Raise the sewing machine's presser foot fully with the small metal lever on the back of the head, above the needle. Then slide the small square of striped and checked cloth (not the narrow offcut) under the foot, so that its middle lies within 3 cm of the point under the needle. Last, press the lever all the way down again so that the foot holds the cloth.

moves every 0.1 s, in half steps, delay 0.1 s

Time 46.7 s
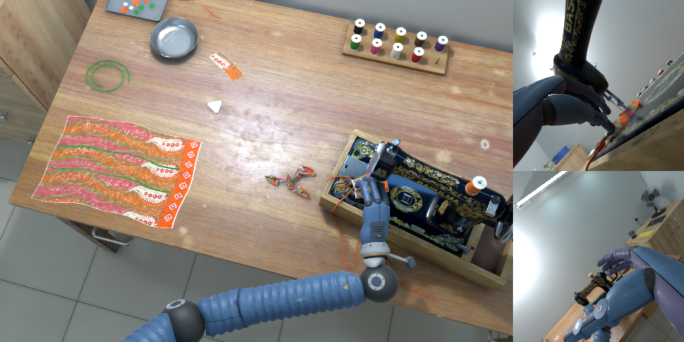C570 R569710207462506592593500538116t515473639i523611642m506611642r489612637e560796065 L562806348487555582490582443018t515474644i524442642m506440644r490443637e448827271

L491486491
L491480488
L485472481
L481466472
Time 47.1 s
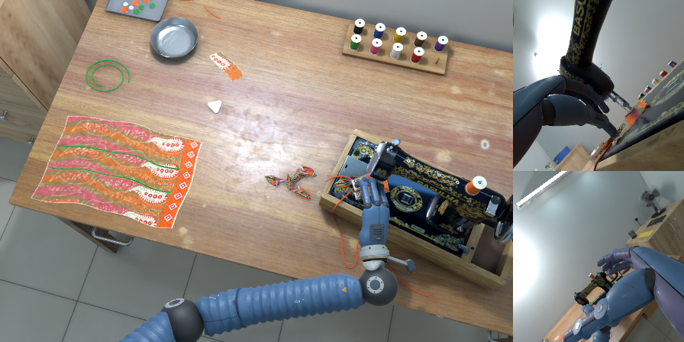C570 R569710207462506592593500538116t515473639i523611642m506611642r489611637e560796065 L561803346487555582490582443024t515477644i523439642m506438642r490438638e447827271

L478466465
L478466465
L482474474
L489480483
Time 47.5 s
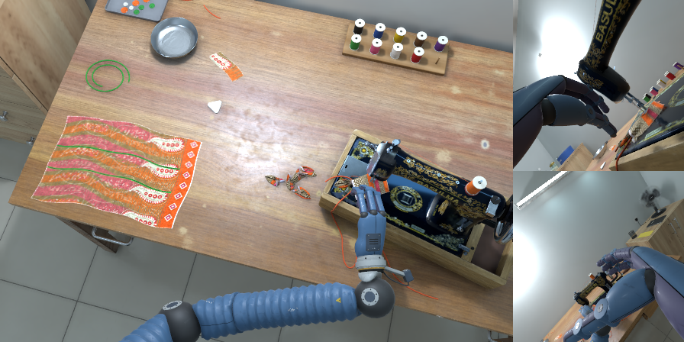C570 R569710207462506592593500538116t515473639i523611642m506611642r489611637e560796065 L557796339487555582490582443024t515477644i523439642m506438642r490438638e445829270

L493488492
hold
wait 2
L493494501498502499500t500504500i500497500m500497500r500497500
L487490502496506495500t500508500i500494500m500494500r500494500
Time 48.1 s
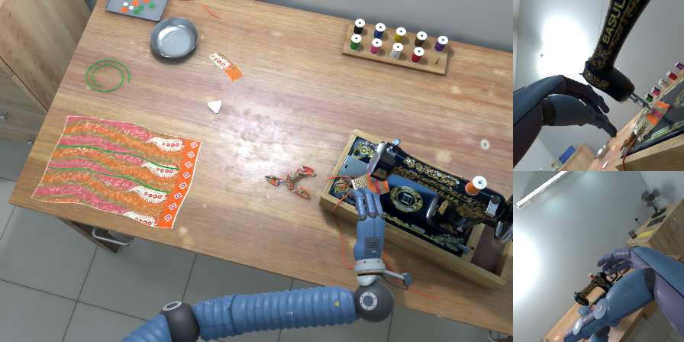C570 R569710207462506592593500538116t515473639i523611642m506611642r489611637e560796065 L556795337487555582490582443024t515477644i523439642m506438642r490438638e445829270

L481484506490514490500t500511500i500491500m500491500r500491500
L475480509484520487500t500511499i500489500m500490500r500490500
L466476513480524482500t500511499i500489500m500489500r500489500e456512515
L462470516477528479500t500511499i500489500m500489500r500489500
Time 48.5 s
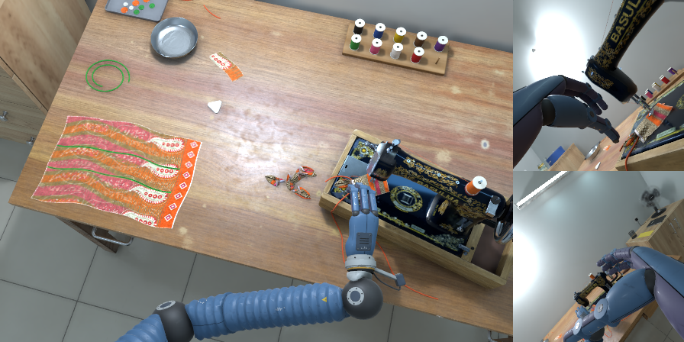C570 R569710207462506592593500538116t515473639i523611642m506611642r489611637e560796065 L554793338498562579489578439044t515488644i523429642m506429642r490428638e440832271

L457468516476532478500t500512498i500489500m500489500r500489500
L456468517474534477500t500511498i500489500m500489500r500489500
L456468517472536476500t500511498i500489500m500489500r500489500
L456466519472534476500t500510502i500489500m500489500r500489500
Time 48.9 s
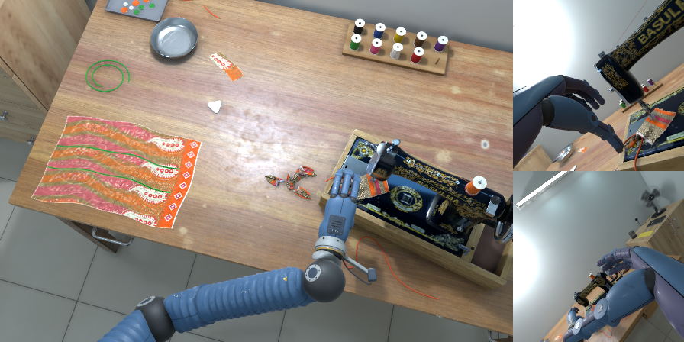C570 R569710207462506592593500538116t515473639i523611642m506611642r489611637e559796065 L547788340525573564486568428072t515502642i523415642m506415642r490414638e428835274

L459468521472534476500t500510501i500489500m500489500r500489500e445502525
L462470525472534476500t500511499i500489500m500489500r500489500e447496530
L471472532470532475500t500513496i500490500m500489500r500489500e459490530
L481474544467528477500t500512496i500490500m500490500r500490500e475484530
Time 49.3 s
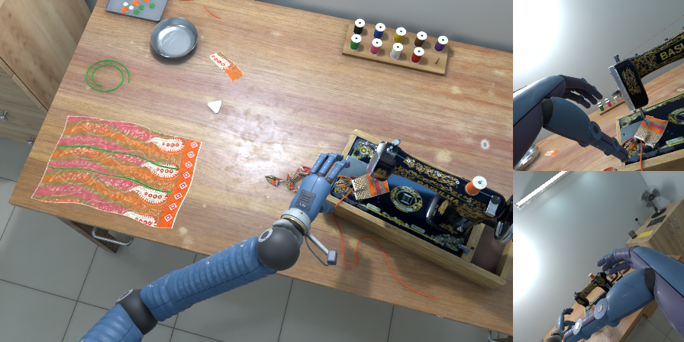C570 R569710207462506592593500538116t515473639i523611642m506611642r489611637e559796065 L540782343552576539477556420099t515514643i523401643m506401642r489400638e416835279

L494476558464526478500t500509497i500492500m500492500r500492500e494476533
L507480567461522479500e509468534
L514482578459520480500e526462537
L521480587458520482500
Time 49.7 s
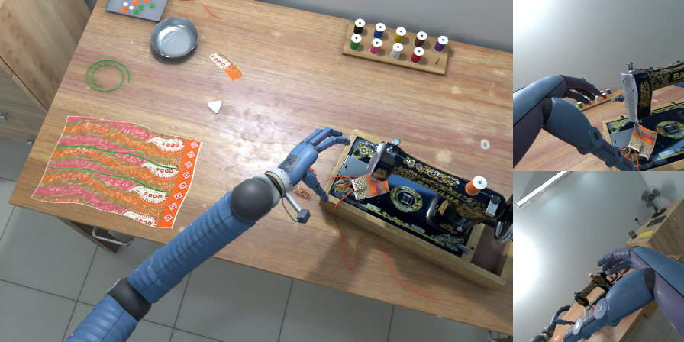C570 R569710207462506592593500538116t515473639i523611642m506611642r489611637e559796065 L539778351567573511470541414116t515526639i523390643m506390642r489389638e413830286

L528484588457518483500
L531484585458516484500
L538486582462514486500
L545486577470512488500
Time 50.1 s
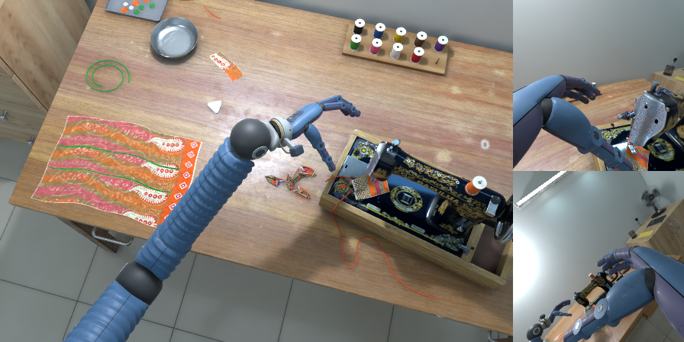C570 R569710207462506592593500538116t515473639i523611642m506611642r489611637e560796065 L546774370576560476460514409116t515527639i523389643m506389642r489388638e422819295

L553486565478508490500
L557488554485506494500
L558488540492502498500
L551490528
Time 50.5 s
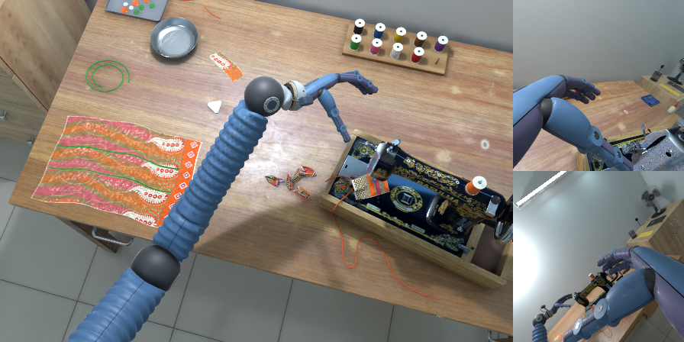C570 R569710207462506592593500538116t515473639i523611642m506611642r489611637e560796065 L555771384578548460454501411116t515527639i523389643m506389642r489388638e435805301

L539492517
L524492511
L512494504
hold
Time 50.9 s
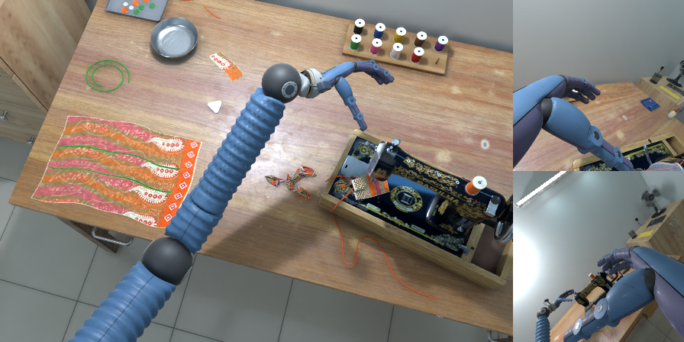C570 R569710207462506592593500538116t515473639i523611642m506611642r489611637e560796065 L565770390578547459453500412116t515527639i523389643m506389642r489388638e443796303

hold
hold
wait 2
L500494496
hold
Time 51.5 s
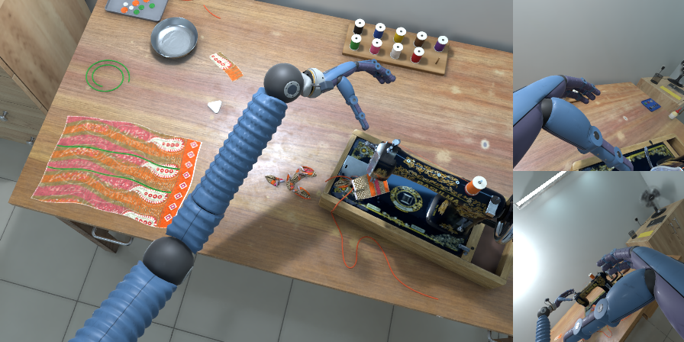C570 R569710207462506592593500538116t515473639i523611642m506611642r489611637e560796065 L565770390578547459454500411116t515527639i523389643m506389642r489388638e443796303

hold
hold
L509494496
L524494493
L541494488
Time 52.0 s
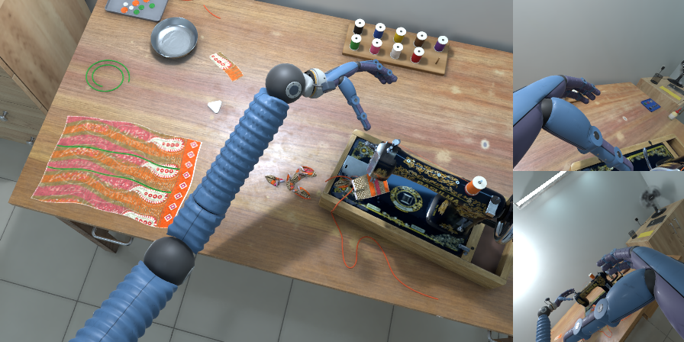C570 R569710207462506592593500538116t515473639i523611642m506611642r489611637e560796065 L567770390578547459454500411116t515527639i523389643m506389642r489388638e444796303

L550496484
L551502478
L545506476501500498500
L539510474
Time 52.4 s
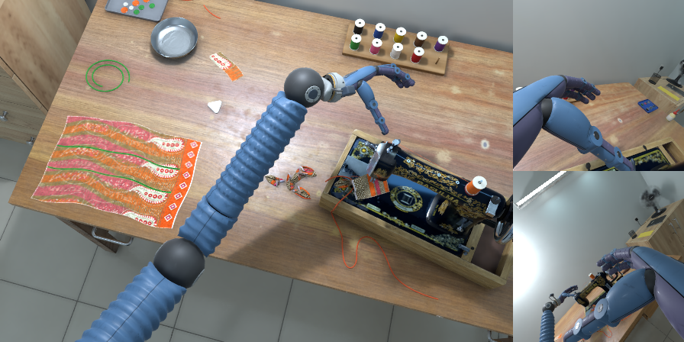C570 R569710207462506592593500538116t515473639i523611642m506611642r489611637e560796065 L577770387578547459454500411116t515527639i523389643m506389642r489388638e450792301

L537512474
L529514479500500500500
L522516485
L513520493
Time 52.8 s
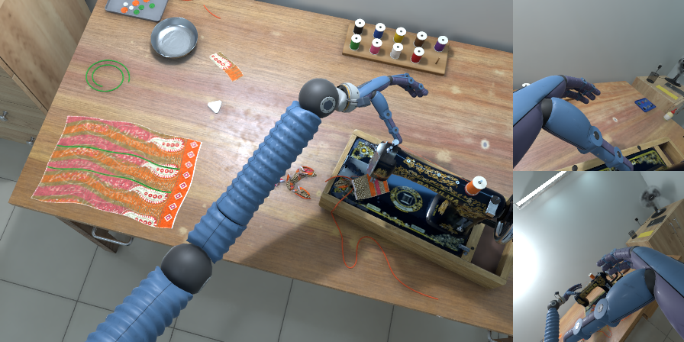C570 R569710207462506592593500538116t515473639i523611642m506611642r489611637e560796065 L585774382578547459453500412116t515527639i523389643m506389642r489388638e454792298

L504524500
L501526503
L501528503
L499528502
